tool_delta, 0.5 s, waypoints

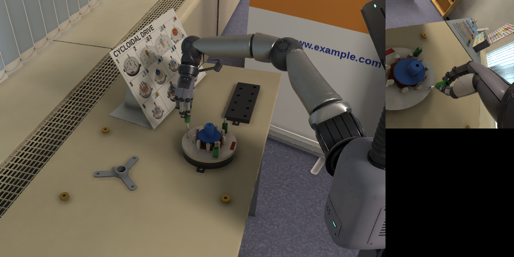R -19 765 1070, 0 100 0, -29 0 -96, 11, tips 13 26 105, 20 49 106, 5 50 106, -8 35 50. Base. Camera 903, 0 61 79, 100 0 0

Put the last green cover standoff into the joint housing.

R501500510500500500489t500506498i499497499m500497499r500500500 B500500500
